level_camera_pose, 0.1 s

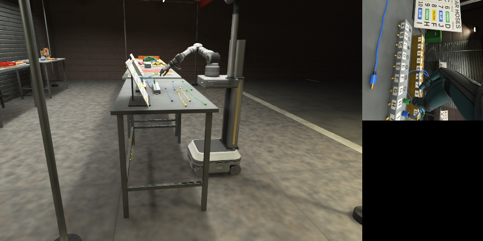R -166 261 2141, -42 80 42, -75 -5 -67, 13, tips 12 22 105, 13 57 106, 5 37 62. Base. Camera 1203, 1 31 95, 100 -2 0
R459565785458580542425495433013t500500500i500500500m500500500 B500500500

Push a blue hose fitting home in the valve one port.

R463570781475578557408499461013i500499500m500500499
